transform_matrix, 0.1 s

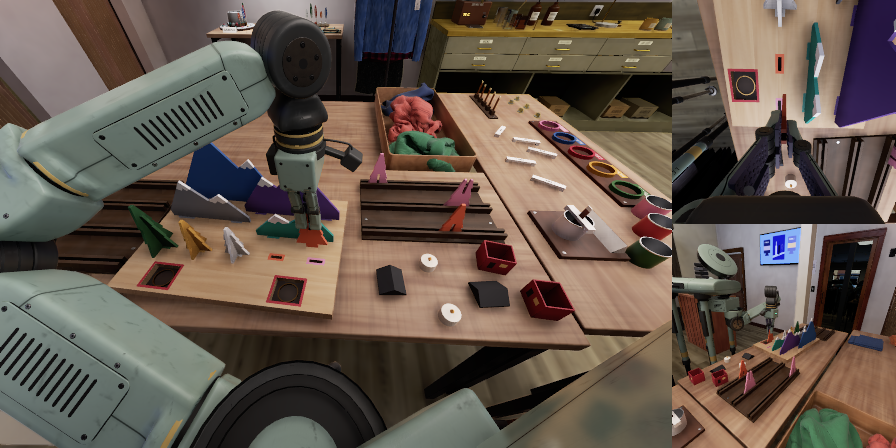R 531 -107 996, 0 0 -100, 87 -49 0, 5. Base. Camera 230 -31 1308, 63 -27 -73, -39 -92 0
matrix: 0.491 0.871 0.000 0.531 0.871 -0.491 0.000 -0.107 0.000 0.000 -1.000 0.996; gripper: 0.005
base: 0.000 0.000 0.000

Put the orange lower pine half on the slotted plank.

matrix: 0.498 0.867 -0.002 0.549 0.867 -0.498 0.003 -0.061 0.001 -0.003 -1.000 0.985; gripper: 0.000
